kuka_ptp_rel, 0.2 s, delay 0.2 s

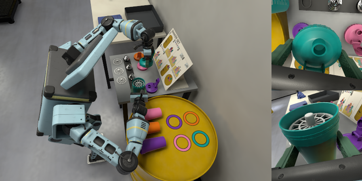R joints 98 48 -84 119 -69 14 -37, 467 0 138, 19 96 -21, 98 -19 0, 74. L joints 141 29 -99 81 -67 93 41, 558 156 224, -1 -7 -100, 18 98 -7, 95. Torso joints 398. Base. Camera 289 -697 1078, 13 58 -80, 98 -21 1

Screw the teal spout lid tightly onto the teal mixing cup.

R: PTP_REL {A1 -0.25, A2 -0.04, A3 0.01, A4 -0.07, A5 0.01, A6 -0.02, A7 -0.17}
R: GRIP(64.3)
L: PTP_REL {A1 3.51, A2 -2.94, A3 -1.07, A4 3.56, A5 2.24, A6 -3.66, A7 24.38}
L: GRIP(85.5)
SET_torso({t1 1.0})
